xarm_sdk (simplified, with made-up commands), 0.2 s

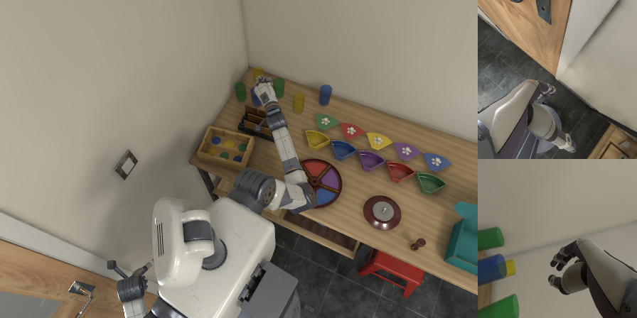R 360 -756 205, 32 -86 -39, 76 -1 65, 15, tips 15 32 124, 24 62 126, 6 62 126, -10 40 67, -22 39 60. L 355 129 96, 12 -71 -70, -34 -69 64, 96, tips 15 12 123, 21 -106 124, 4 -106 125, -13 -107 122, -28 -104 102. Base. Camera -182 72 1430, 32 -33 -89, -84 -53 -10
right.set_servo_cartesian([360.4, -755.7, 205.1, 121.0, 40.4, 41.8])
right.set_gripper_position(130)
right.move_thumb(15.2, 32.1, 124.3)
right.move_index(24.0, 61.8, 125.8)
right.move_middle(6.0, 61.9, 125.8)
right.move_ring(-10.0, 40.1, 66.6)
right.move_little(-21.6, 38.7, 60.0)
left.set_servo_cartesian([355.4, 129.0, 96.1, 137.5, -18.8, -10.0])
left.set_gripper_position(850)
left.move_thumb(15.1, 12.0, 123.1)
left.move_index(21.1, -105.6, 124.2)
left.move_middle(4.0, -106.2, 125.3)
left.move_ring(-12.6, -106.9, 121.5)
left.move_little(-28.2, -104.4, 102.2)
base.move(0.0, 0.0, 0.0)

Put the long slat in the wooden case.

right.set_servo_cartesian([352.9, -756.0, 173.6, 134.9, 19.4, 44.3])
right.set_gripper_position(133)
right.move_thumb(15.2, 31.9, 124.4)
right.move_middle(6.0, 62.0, 125.9)
right.move_ring(-10.2, 40.6, 65.9)
right.move_little(-20.9, 38.6, 59.4)
left.set_servo_cartesian([355.4, 128.9, 96.3, 137.5, -18.8, -10.0])
